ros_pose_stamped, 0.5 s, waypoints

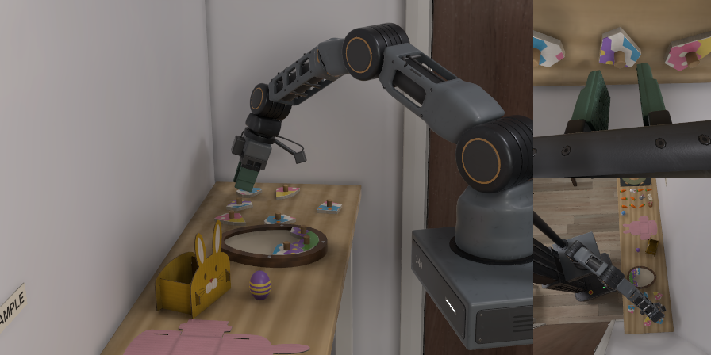R 441 -499 59, 35 0 -94, 3 100 1, 30. Base. Camera 617 1336 690, -12 -94 -32, -99 13 -3
pose: {position: {x: 0.4406, y: -0.4993, z: 0.0594}, orientation: {x: 0.015, y: 0.984, z: 0.002, w: 0.178}}
gripper: {position: 0.0302}
base: {forward: 0.0000, left: 0.0000, turn_left: 0.000}

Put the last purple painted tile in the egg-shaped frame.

pose: {position: {x: 0.4502, y: -0.5005, z: 0.0375}, orientation: {x: 0.014, y: 0.984, z: -0.004, w: 0.179}}
base: {forward: -0.0001, left: 0.0000, turn_left: 0.000}
